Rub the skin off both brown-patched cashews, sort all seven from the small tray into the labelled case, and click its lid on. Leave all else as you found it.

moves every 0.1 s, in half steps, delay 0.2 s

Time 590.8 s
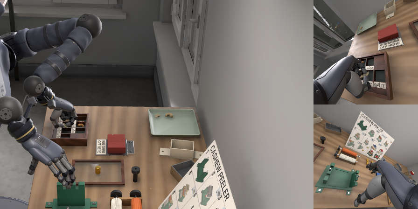C530 R446725529500600500597500477096t515488623i521606624m504606625r487607622l472604602e361725516 L435769656500600500417500444000t517465606i519444608m507457568r490459561l478460556e453685699

hold
hold
hold
hold
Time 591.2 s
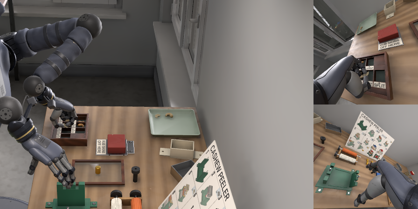C530 R446725529500600500597500477096t515488623i521606624m504606625r487607622l472604602e361725516 L435769656500600500417500444000t517465606i519444608m507457568r490459561l478460556e453685699

hold
hold
hold
hold
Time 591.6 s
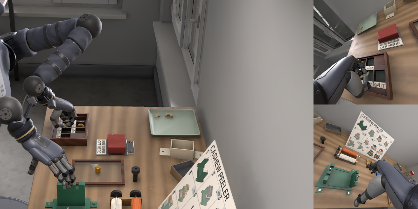C530 R446725529500600500597500477096t515488623i521606624m504606625r487607622l472604602e361725516 L435769656500600500417500444000t517465606i519444608m507457568r490459561l478460556e453685699

hold
hold
hold
hold
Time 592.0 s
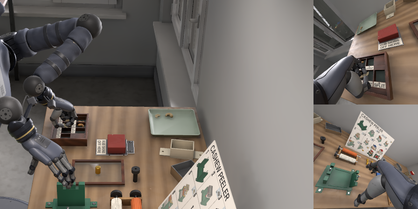C530 R446725529500600500597500477096t515488623i521606624m504606625r487607622l472604602e361725516 L435769656500600500417500444000t517465606i519444608m507457568r490459561l478460556e453685699

hold
hold
hold
hold
